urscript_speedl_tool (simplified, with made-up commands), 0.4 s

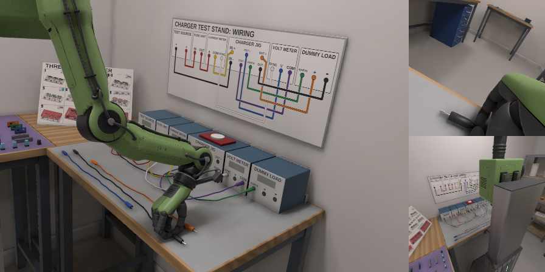R -30 541 791, 8 98 -17, -71 -7 -71, 0, tips 18 38 105, 19 52 107, 7 44 71, -10 40 62. Base. Camera 536, 3 31 95, 99 -11 0

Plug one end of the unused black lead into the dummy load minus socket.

speedl(in_tool([0.075, 0.020, -0.050, 0.34, 0.20, -0.22]), a=5)
rq_move(255)
set_thumb([0.000, -0.011, 0.005])
set_index([-0.001, 0.008, 0.006])
set_middle([0.000, 0.000, -0.010])
set_ring([0.001, 0.002, -0.010])
set_base([0.000, 0.000, 0.000])
